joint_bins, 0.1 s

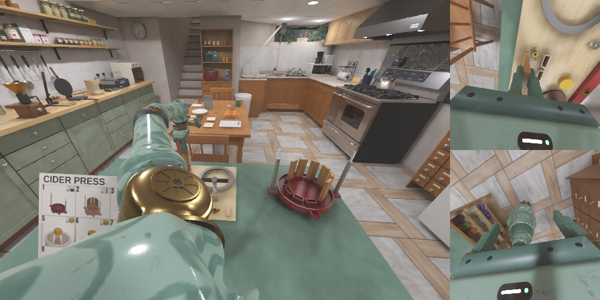R joints 151 93 -120 131 -129 141 -158, 298 -395 270, 0 1 -100, -57 -82 -1, 110. L joints 72 101 -93 37 143 -93 -62, 116 825 128, 0 0 -100, -38 -93 0, 11. Torso joints 344. Base. Head 72 31. Camera 92 86 553, 27 81 -51, 95 -31 0

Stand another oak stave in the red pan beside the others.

128 128 128 128 128 128 128 255 123 133 143 142 121 123 147 0 128 128 128 128 128 128
